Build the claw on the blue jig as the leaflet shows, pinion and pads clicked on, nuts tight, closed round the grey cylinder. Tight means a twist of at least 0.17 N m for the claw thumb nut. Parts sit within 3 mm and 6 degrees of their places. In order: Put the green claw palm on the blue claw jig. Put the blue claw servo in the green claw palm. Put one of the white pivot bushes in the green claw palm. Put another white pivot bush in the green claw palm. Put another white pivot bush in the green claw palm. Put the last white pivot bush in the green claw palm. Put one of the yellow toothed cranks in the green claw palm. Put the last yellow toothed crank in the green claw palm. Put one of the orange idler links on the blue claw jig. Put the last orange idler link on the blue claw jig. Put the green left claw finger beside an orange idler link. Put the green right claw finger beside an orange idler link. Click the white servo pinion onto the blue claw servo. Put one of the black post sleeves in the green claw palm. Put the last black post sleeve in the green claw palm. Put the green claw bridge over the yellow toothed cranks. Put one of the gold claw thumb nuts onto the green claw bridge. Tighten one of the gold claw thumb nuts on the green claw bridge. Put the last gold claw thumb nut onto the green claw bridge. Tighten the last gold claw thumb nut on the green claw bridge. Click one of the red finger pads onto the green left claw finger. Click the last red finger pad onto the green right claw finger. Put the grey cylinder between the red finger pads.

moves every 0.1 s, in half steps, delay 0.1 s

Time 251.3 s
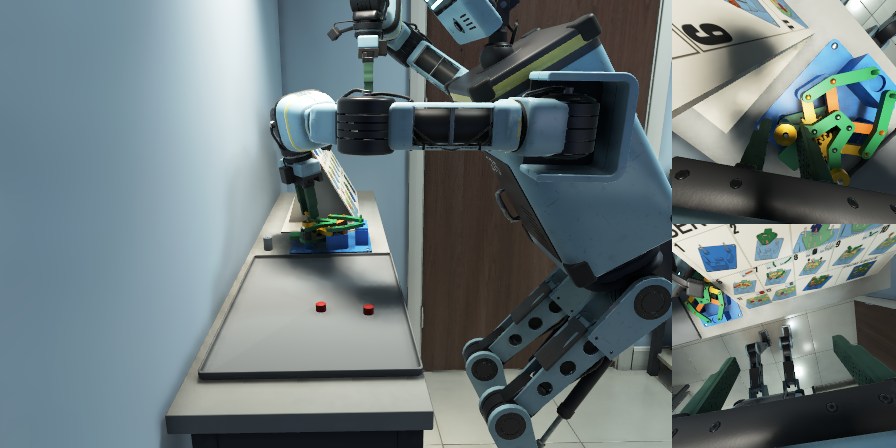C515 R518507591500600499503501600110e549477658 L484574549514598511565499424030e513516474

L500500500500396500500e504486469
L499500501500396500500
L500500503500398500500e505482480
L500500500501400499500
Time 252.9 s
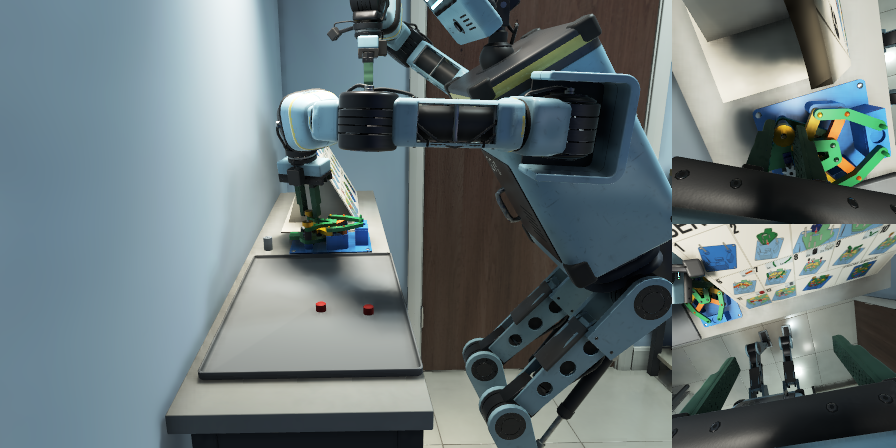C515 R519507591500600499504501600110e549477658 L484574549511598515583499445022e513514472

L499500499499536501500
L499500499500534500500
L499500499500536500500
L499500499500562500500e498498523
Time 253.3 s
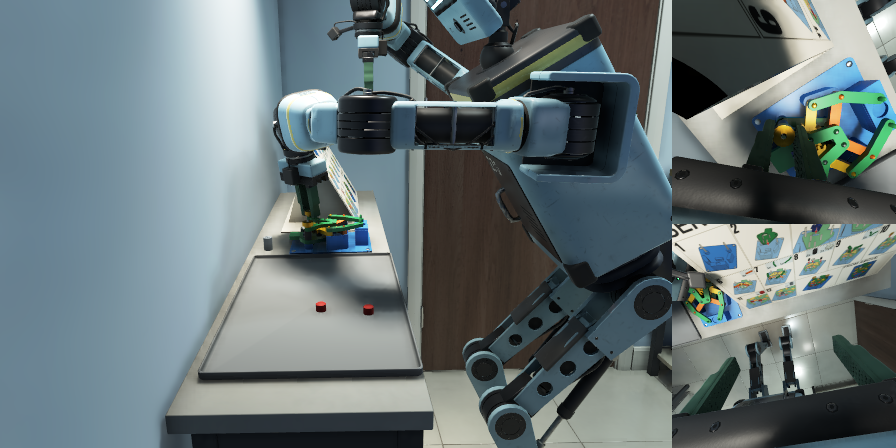C515 R519507591500600499503501600110e549477658 L484574549515598511565499424022e513516475

L497502500499584501500
L497500500499562501500
L496500502501524501500
hold
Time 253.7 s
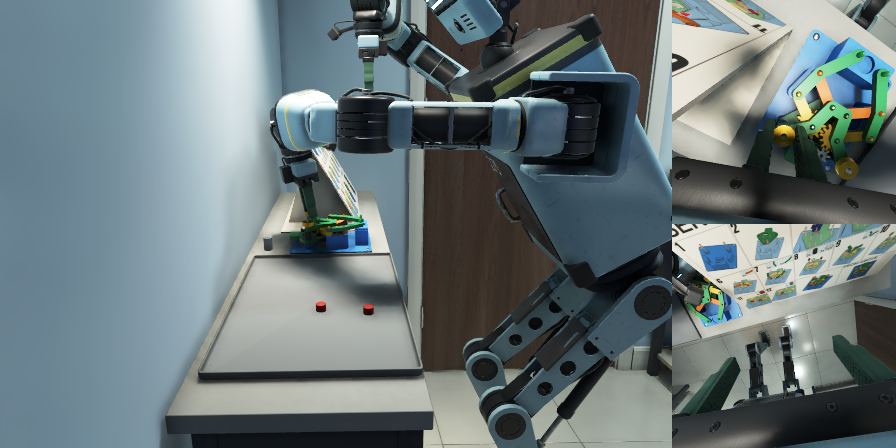C515 R519507591500600499503501600110e549477658 L485574549518598504528499404022e512516479

L496500502
L496500502501494501510
L496500502501458501508
L496500502500418500500e503492470
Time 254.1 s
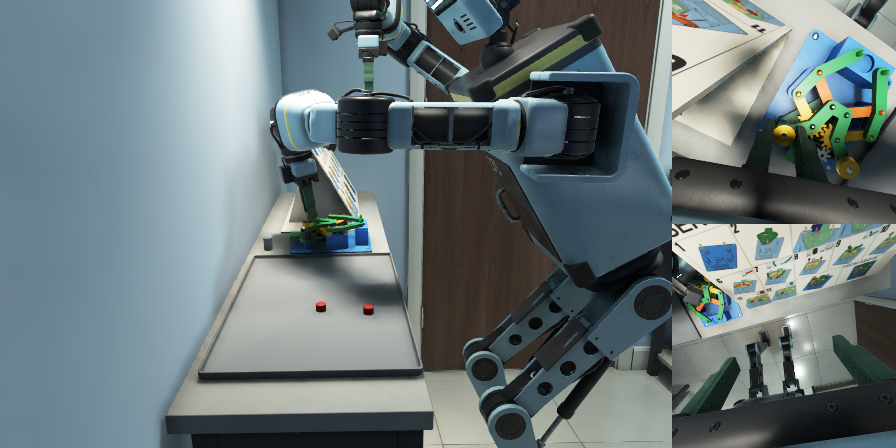C515 R519507591500600499503501600110e549477658 L484574549517598507540499408031e512516478

L500502500500398500500
L500500500500394500500
L501502501500396500500e506486467
L501502501500398500500
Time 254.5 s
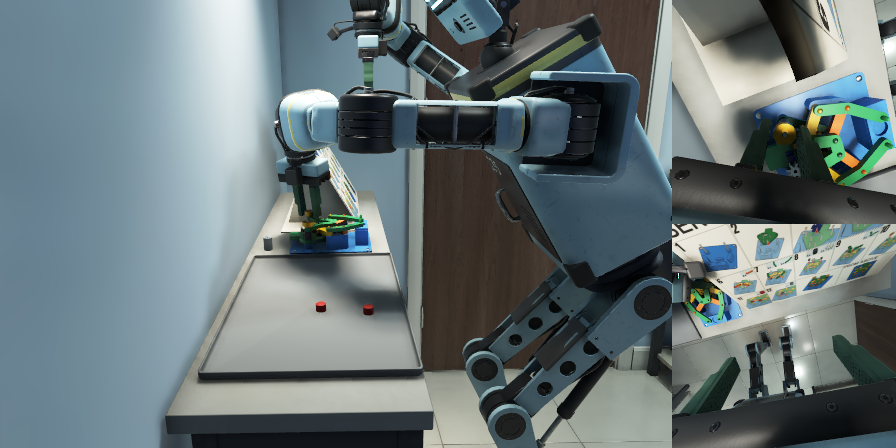C515 R519507591500600499503501600110e549477658 L484574549507598516593499462030e513514471

L501502501500400500500
L501502501500400500500e504478490
L500502503501398499500
L499500501501400499488
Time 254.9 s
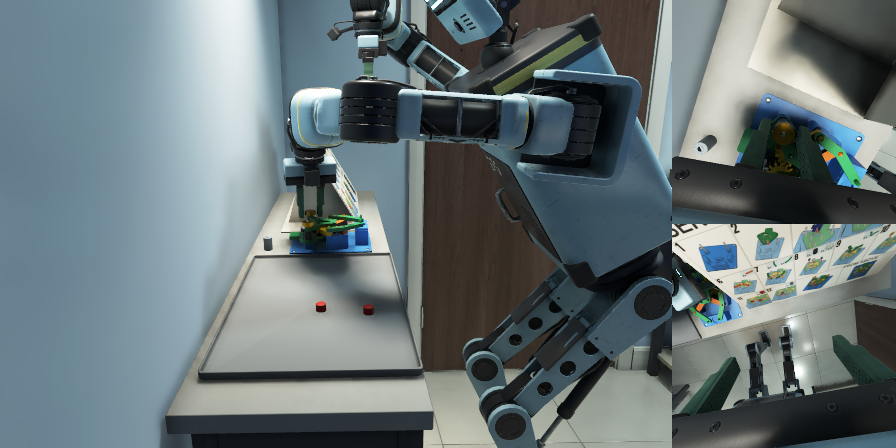C515 R519507591500600499504501600110e549477658 L484574549495599516593499537030e514509468

L500498500500452500500
L500498500500532500500
L503498503500586500500e499514499
L501498501500602500500
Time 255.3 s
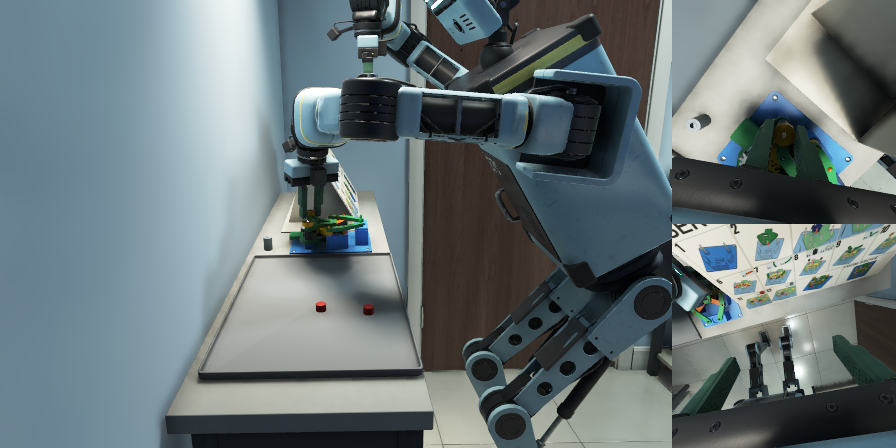C515 R518507591500600499503501600110e549477658 L484574549496599516596499529024e514510468

L501498501500602500494e498514509
L501498499500602500500
L500500492499592501500
L495500487497564503500
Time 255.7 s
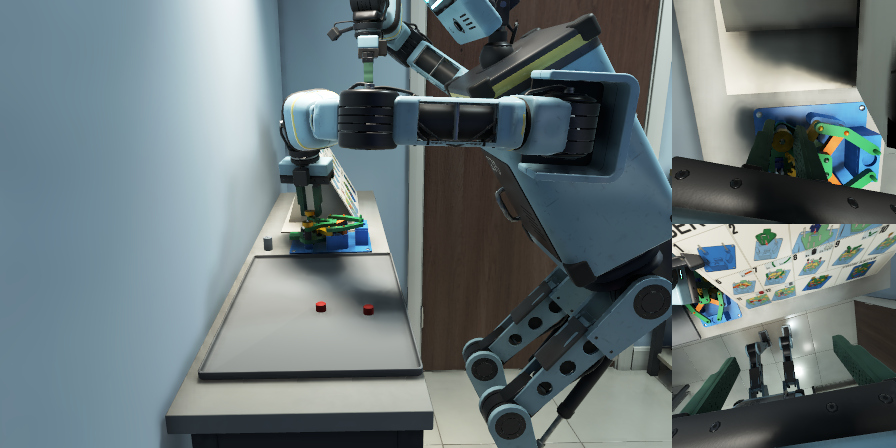C515 R519507591499600499504501600110e549477658 L485574551509598517590499457023e513514471

L494502489497544503500
L491502489497536503500e499494510
L491502489497534503500
L491502489497534503500
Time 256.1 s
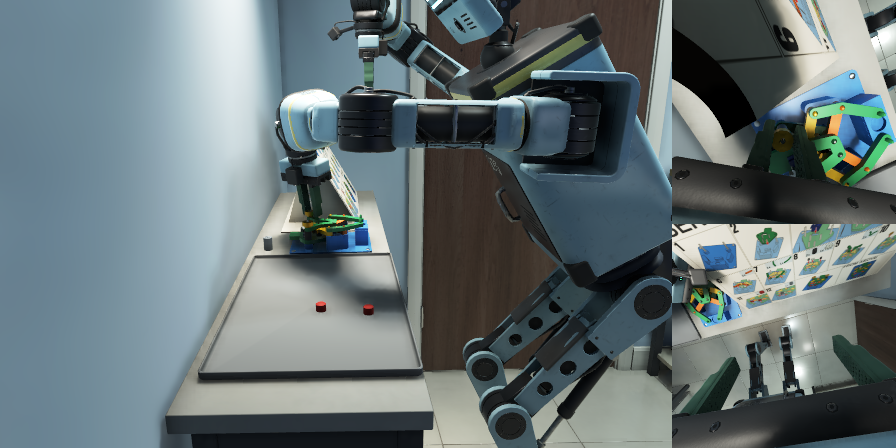C515 R519507591499600499503501600110e549476658 L485574550514598513573499431022e513515474

L490502491497544503500
L488502492497572503500
L488502492499562501510
L486502495500488503508e501492493
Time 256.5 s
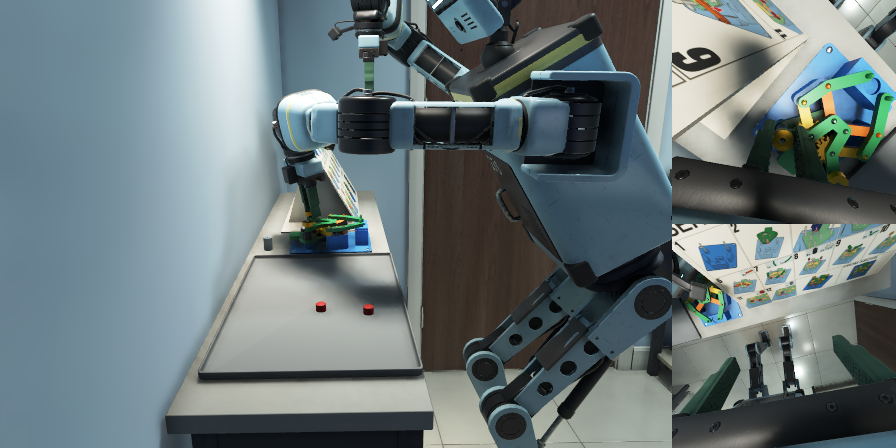C515 R519507591499600499503501600110e549477658 L485574549518598506538499408028e512516478

L491502498500422503500
L499500499499398501500
L503500500500394500500e504490466
L503502503500396500500
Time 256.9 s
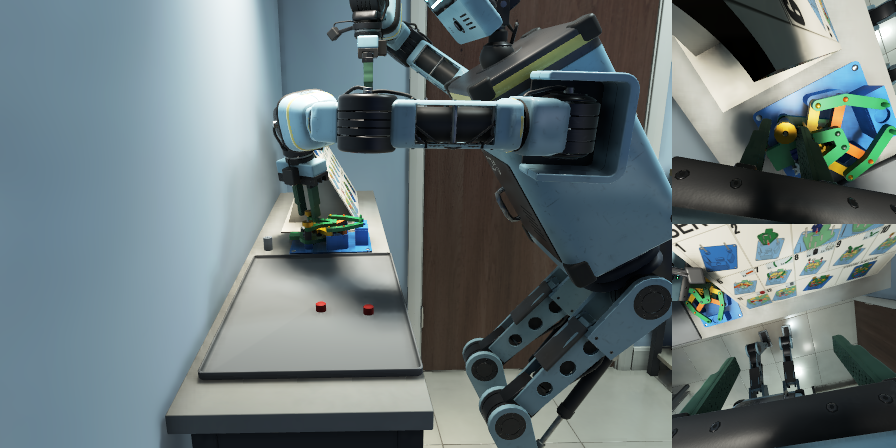C515 R519507591500600499503501600110e549477658 L484574549509598515588499452031e513514471

L501502501500398500500e503482481
L501502501501398499500
L500502503501398499500
L499502501500400500500e503478500
